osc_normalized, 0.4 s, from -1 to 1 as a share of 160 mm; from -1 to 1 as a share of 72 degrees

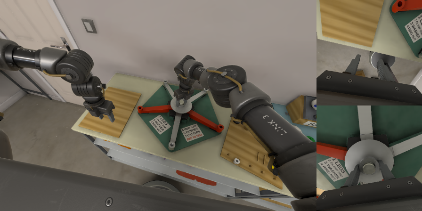R 642 -56 98, 0 0 -100, 61 -79 0, 53. L 400 310 202, 0 0 -100, -12 -99 0, 51. Base. Head 9 52. Camera 125 12 709, 61 10 -79, 16 -99 0

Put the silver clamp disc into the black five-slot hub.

[0.001, 0.000, -0.108, 0.000, 0.000, 0.000, 0.25, 0.000, 0.000, 0.000, 0.000, 0.000, 0.000, 0.08, 0.000, 0.000, 0.000, 0.000, 0.000]
